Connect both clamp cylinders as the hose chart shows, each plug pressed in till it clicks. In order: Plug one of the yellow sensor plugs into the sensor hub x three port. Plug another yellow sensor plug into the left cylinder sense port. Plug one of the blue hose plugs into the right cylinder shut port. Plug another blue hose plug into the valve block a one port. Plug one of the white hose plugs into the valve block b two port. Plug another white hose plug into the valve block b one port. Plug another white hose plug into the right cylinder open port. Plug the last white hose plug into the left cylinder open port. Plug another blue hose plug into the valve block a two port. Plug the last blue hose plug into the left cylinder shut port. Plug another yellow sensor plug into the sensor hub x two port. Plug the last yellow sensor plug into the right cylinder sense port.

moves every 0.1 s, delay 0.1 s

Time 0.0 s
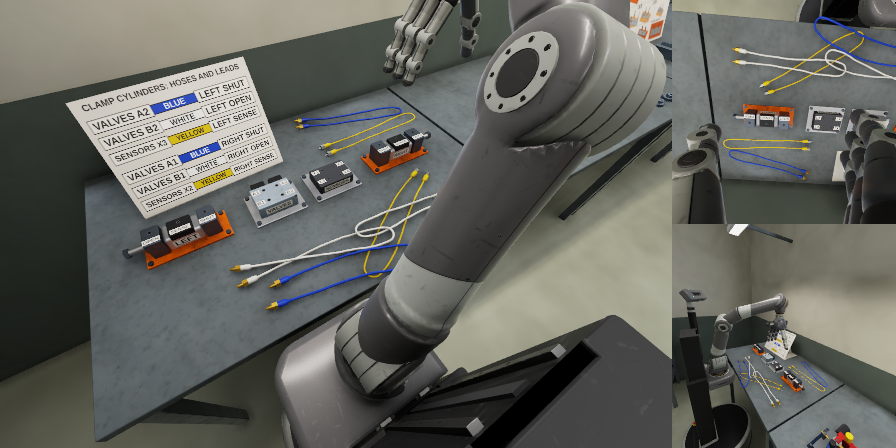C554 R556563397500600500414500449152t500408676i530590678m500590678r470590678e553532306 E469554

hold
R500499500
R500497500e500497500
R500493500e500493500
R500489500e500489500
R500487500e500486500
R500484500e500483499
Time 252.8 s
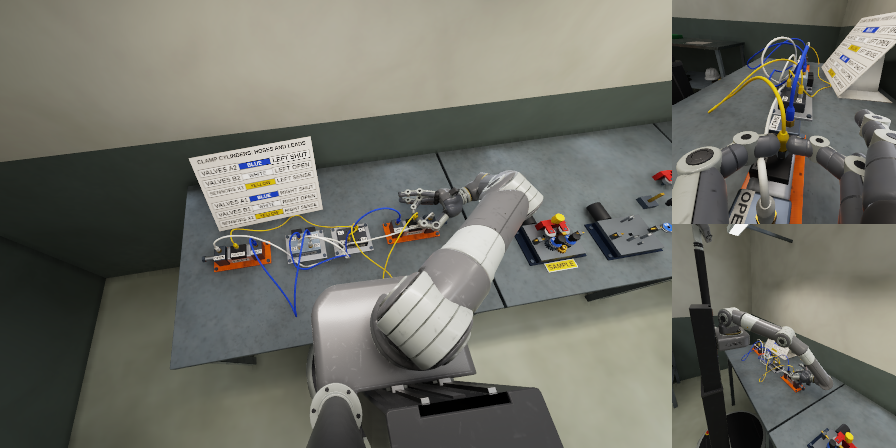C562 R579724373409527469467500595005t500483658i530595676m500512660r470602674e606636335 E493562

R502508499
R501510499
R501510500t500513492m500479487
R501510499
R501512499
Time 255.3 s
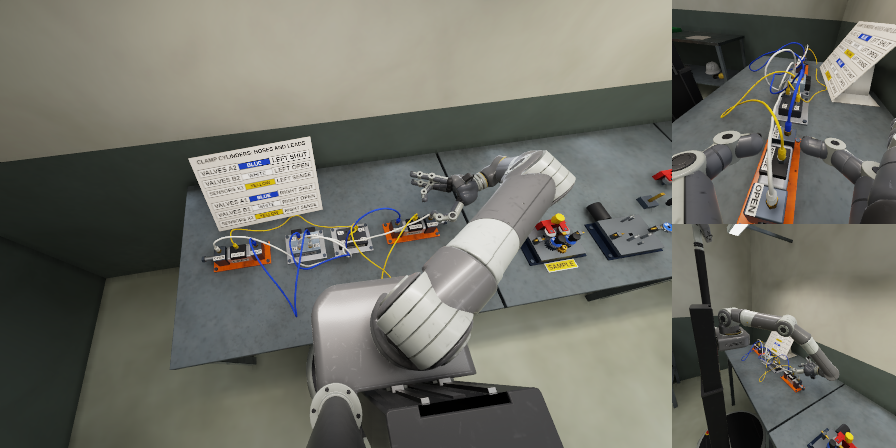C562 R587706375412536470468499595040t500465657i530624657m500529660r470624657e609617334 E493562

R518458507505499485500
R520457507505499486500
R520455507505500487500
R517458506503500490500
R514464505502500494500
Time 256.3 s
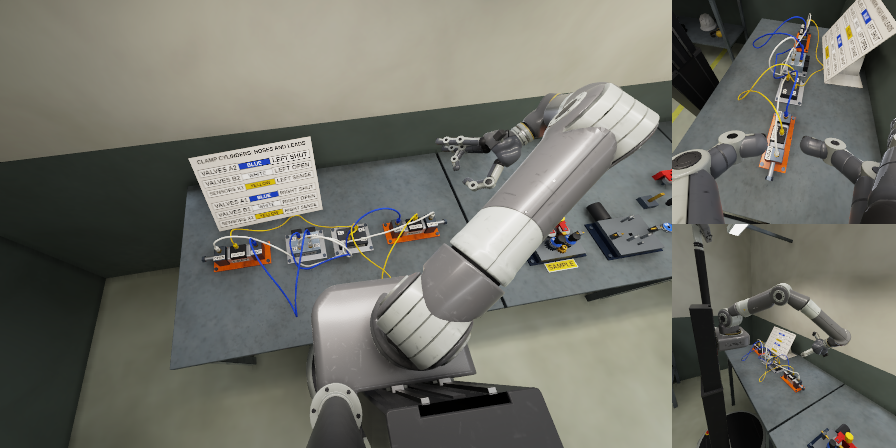C562 R602672380428565475467500594036t500469657i530624657m500529660r470624657e604576328 E493562

hold
R500500500
hold
hold
hold
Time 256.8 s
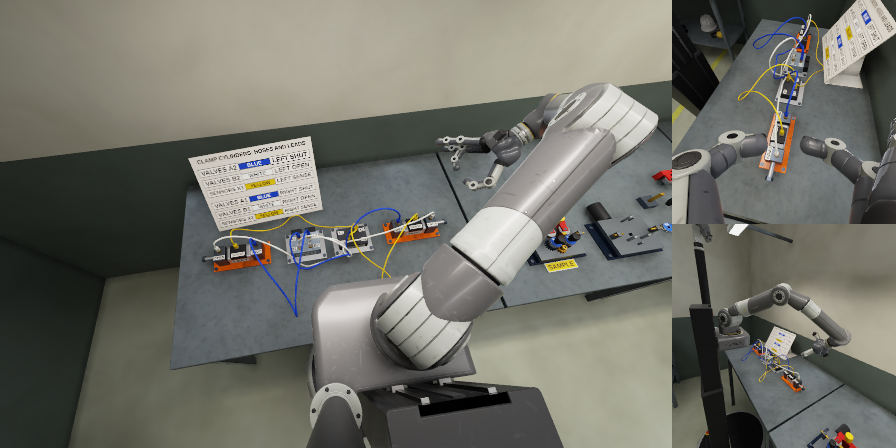C562 R602672380428564475467500594036t500469657i530624657m500529660r470624657e604577328 E493562

hold
hold
hold
hold
hold
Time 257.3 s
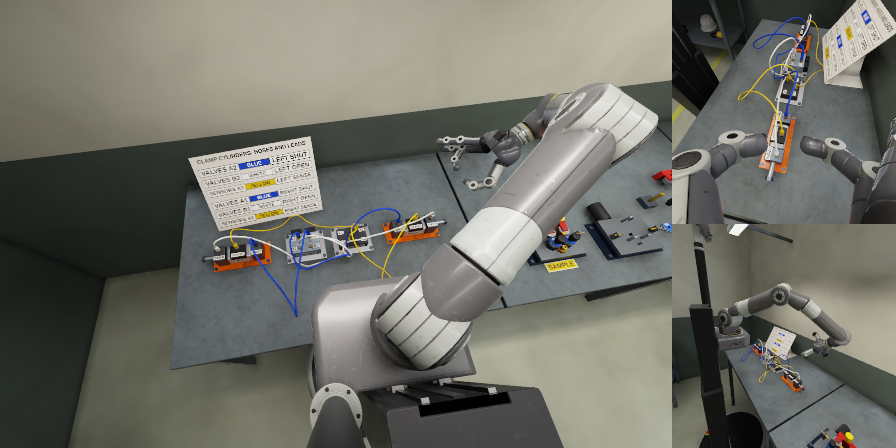C562 R602672380428564475467500594036t500469657i530624657m500529660r470624657e604577328 E493562

done
